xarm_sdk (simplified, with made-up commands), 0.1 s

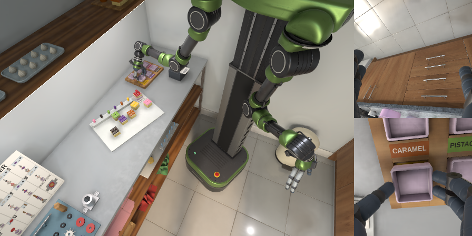R 235 -696 61, 0 1 -100, -95 -30 0, 50, tips 0 -34 145, 12 34 147, -12 34 146. L 174 520 215, 21 37 -90, -97 16 -16, 126, tips 0 75 145, 12 -74 147, -12 -74 147. Base. Camera 773 397 1119, -37 -46 -81, -75 66 -3
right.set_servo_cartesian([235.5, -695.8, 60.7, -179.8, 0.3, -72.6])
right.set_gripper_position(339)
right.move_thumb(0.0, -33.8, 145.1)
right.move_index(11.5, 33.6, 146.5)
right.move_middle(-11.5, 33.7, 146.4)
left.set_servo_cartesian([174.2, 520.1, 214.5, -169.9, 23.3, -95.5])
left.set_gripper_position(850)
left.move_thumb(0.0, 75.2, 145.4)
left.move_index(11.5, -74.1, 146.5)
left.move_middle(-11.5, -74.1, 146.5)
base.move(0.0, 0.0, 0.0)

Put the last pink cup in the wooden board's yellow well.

right.set_servo_cartesian([235.6, -696.1, 57.4, -179.9, 0.1, -72.6])
right.set_gripper_position(242)
right.move_thumb(0.0, -28.6, 144.4)
right.move_index(11.5, 29.6, 145.8)
right.move_middle(-11.5, 29.7, 145.8)
left.set_servo_cartesian([174.3, 520.3, 214.4, -170.0, 23.2, -95.5])
